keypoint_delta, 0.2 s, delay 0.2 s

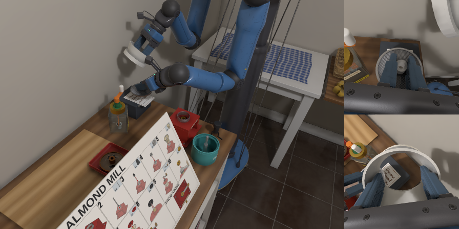R -110 540 998, -57 77 -29, -45 0 90, 70. L -89 627 890, -64 60 48, 60 0 80, 21. Base. Camera 1628, 4 66 75, 100 -6 0

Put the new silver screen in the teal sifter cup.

R500500500505500489494500511 L500500500488500484512500516 B498502503
